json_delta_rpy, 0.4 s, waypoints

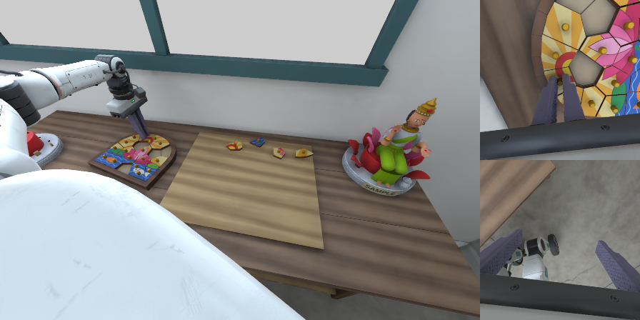R 320 -366 184, 0 0 -100, -42 -91 0, 128. L 370 695 39, 0 0 -100, -94 -33 0, 10. Base. Head 36 47. Camera 134 46 496, 55 40 -73, 58 -81 0

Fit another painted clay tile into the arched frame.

{"right": {"position": {"x": 0.2, "y": 0.3, "z": 0.0}}, "left": {"position": {"x": 0.0, "y": 0.0, "z": -1.0}, "grip": 0.19}, "head": {"pan": -0.1, "tilt": 0.0}}
